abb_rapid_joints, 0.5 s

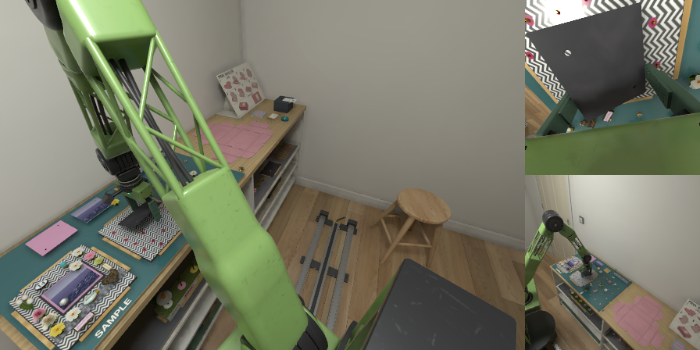R joints -1 30 125 0 25 74, 681 7 54, 0 0 -100, 96 29 0, 103. Torso joints 538. Base. Camera -3 131 671, 52 -58 -63, -74 -67 0
MoveAbsJ [-0.7,29.9,125.1,0.0,24.9,73.8], vmax, fine, tool0;
g_MoveTo 103.1;
Set_torso [538.1];
Set_base [0.0,0.0,0.0];

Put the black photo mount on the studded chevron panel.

MoveAbsJ [-0.7,30.7,125.5,0.0,23.8,73.8], vmax, fine, tool0;
g_MoveTo 101.0;
Set_base [0.0,0.1,0.0];
